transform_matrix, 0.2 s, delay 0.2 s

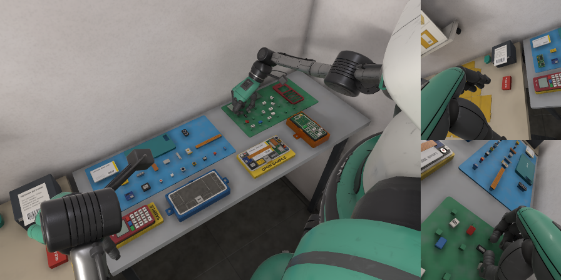R 493 -418 14, 0 0 -100, 39 92 0, 5, tips 18 32 107, 18 61 108, 7 43 75, -10 40 66, -21 39 59. L 415 274 341, 0 0 -100, -100 0 0, 96, tips 15 12 123, 21 -106 124, 4 -106 125, -12 -107 122, -28 -104 102. Base. Camera 116 328 812, 39 -53 -75, -83 -56 -3
right matrix: -0.920 0.392 0.001 0.493 0.392 0.920 0.001 -0.418 0.000 0.001 -1.000 0.014; gripper: 0.005; thumb: 0.018 0.032 0.107; index: 0.018 0.061 0.108; middle: 0.007 0.043 0.075; ring: -0.010 0.040 0.066; little: -0.021 0.039 0.059
left matrix: 0.000 -1.000 0.000 0.415 -1.000 0.000 0.000 0.274 0.000 0.000 -1.000 0.341; gripper: 0.096; thumb: 0.015 0.012 0.123; index: 0.021 -0.106 0.124; middle: 0.004 -0.106 0.125; ring: -0.012 -0.107 0.122; little: -0.028 -0.104 0.102
base: 0.000 0.000 0.000

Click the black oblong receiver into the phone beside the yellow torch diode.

right matrix: -0.888 0.459 0.000 0.488 0.459 0.888 0.000 -0.417 0.000 0.000 -1.000 0.005; thumb: 0.018 0.033 0.107; middle: 0.006 0.043 0.075
left matrix: 0.000 -1.000 0.000 0.415 -1.000 0.000 0.000 0.274 0.000 0.000 -1.000 0.340
